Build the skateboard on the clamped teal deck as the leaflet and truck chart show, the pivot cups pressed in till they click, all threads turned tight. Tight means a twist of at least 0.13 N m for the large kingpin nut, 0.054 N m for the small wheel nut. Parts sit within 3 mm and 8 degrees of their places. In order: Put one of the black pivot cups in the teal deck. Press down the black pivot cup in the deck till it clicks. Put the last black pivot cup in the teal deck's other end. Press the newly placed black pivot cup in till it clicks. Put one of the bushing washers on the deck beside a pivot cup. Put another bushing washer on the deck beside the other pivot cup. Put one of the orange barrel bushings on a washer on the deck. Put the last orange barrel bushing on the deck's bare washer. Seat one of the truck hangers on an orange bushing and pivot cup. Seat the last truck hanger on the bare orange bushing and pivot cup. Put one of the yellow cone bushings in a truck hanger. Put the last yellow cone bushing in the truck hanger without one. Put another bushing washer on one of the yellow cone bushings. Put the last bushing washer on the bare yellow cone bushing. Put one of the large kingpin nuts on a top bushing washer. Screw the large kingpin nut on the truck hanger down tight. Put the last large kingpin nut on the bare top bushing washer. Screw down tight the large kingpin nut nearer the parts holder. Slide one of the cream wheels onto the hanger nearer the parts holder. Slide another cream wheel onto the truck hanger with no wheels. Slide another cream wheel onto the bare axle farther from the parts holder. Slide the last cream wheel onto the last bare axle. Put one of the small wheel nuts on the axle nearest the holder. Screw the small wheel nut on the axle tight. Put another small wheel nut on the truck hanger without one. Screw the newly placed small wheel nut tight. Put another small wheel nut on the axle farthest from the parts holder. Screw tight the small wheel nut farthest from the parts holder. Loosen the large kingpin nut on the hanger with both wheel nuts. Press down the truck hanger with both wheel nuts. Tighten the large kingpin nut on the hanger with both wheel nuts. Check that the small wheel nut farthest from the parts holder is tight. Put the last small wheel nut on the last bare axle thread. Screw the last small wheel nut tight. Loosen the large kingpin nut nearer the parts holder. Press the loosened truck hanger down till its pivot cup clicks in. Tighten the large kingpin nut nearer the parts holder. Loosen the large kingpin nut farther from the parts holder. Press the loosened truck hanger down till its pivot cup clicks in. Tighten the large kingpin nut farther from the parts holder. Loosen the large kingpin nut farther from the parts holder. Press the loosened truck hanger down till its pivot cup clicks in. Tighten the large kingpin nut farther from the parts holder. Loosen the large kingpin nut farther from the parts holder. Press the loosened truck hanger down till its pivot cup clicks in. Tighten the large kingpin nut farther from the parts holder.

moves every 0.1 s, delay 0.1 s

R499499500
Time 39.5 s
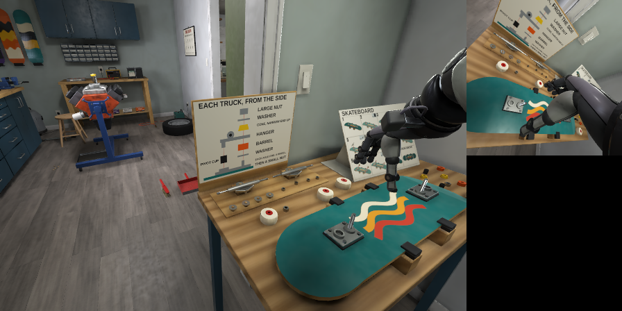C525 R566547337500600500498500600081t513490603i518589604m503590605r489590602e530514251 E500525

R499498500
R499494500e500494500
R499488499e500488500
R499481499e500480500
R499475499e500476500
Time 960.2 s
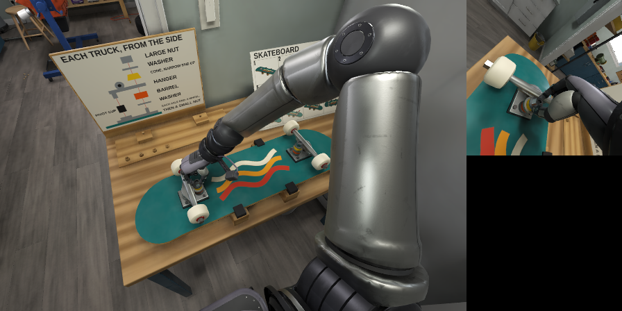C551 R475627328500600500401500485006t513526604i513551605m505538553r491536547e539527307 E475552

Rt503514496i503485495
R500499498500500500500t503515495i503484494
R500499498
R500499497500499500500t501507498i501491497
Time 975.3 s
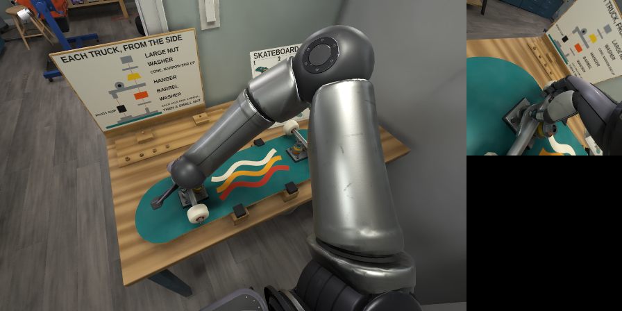C551 R463630328500600500445500583019t514517605i513561606m505537563r491534555e531533312 E475552

R497505501t499501499
R498507500t499502499
R499509500
R499512500t500503500
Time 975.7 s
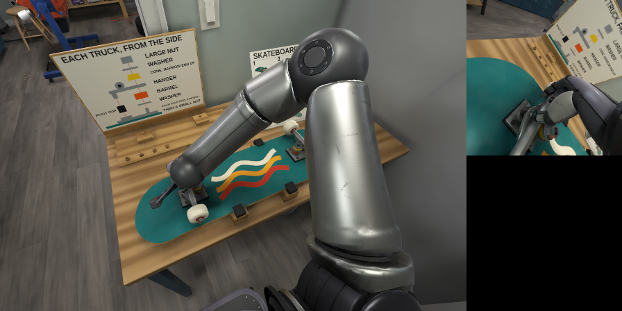C551 R462631329500600500445500583020t512516604i513561606m505537563r491534555e529534313 E475552

R500515501t500504500
R500516501
hold
Rt502504501
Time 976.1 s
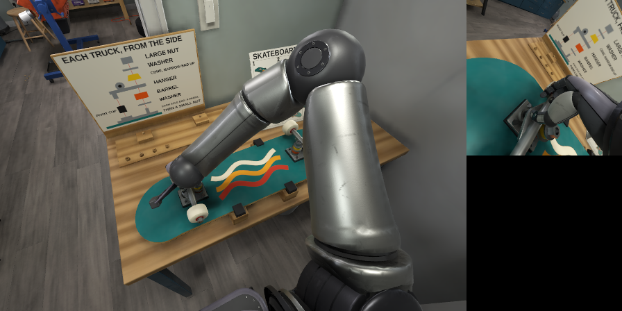C551 R462631329500600499445501583020t511517603i513561606m505537563r491534555e528534314 E475552

hold
Rt503504502
Rt503505502
hold
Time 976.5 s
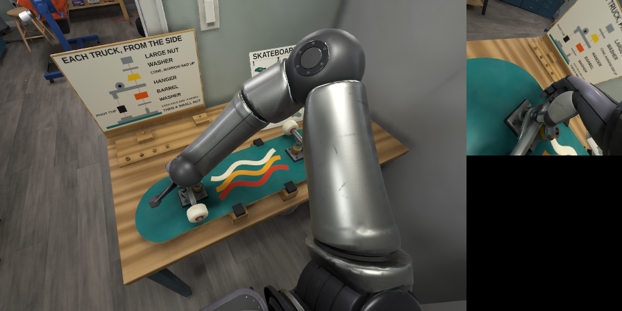C551 R462631329500600499445501583020t511517604i513561606m505537563r491534555e528534314 E475552

Rt504505501
R501515502
R501508502t504506500
R501499502e505501501
R500490501t504506500e508495497
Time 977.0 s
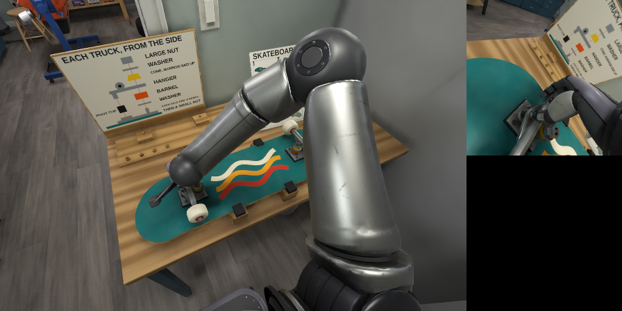C551 R462631329500600498445502583019t512517605i513561606m505537563r491534555e528534314 E475552

R499480501
R499470499t500500499
R500463498t498497499
R499456498t498496500
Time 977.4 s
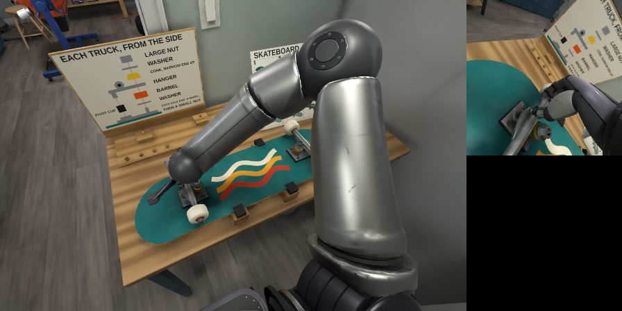C551 R463625328500600499445501583014t515523605i513561606m505537563r491534555e532530310 E475552

R499453499t498497500
R499463499t499498500
hold
hold
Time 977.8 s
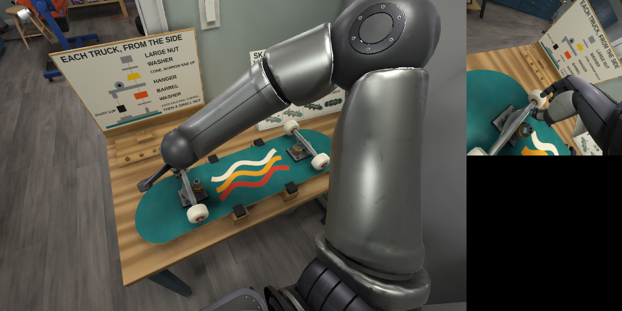C551 R463611329500600500445500583018t513519605i513561606m505537563r491534555e536522303 E475552

hold
hold
hold
R500500500501499499500e500502503
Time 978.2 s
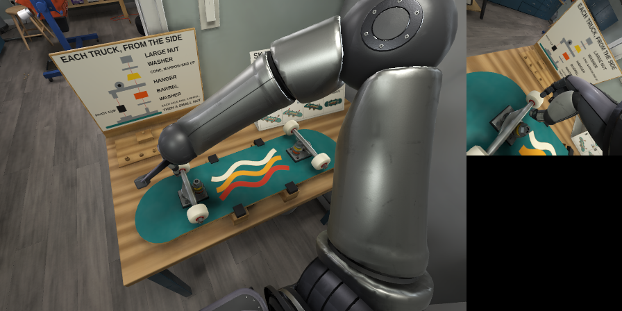C551 R463610328500600500445500583018t513518605i513561606m505537563r491534555e536521302 E475552

R500503502505496494500e495503505
R499508505512490485500e484506507
R498513508521483473500e471511509
R494514510528476463500e459516510
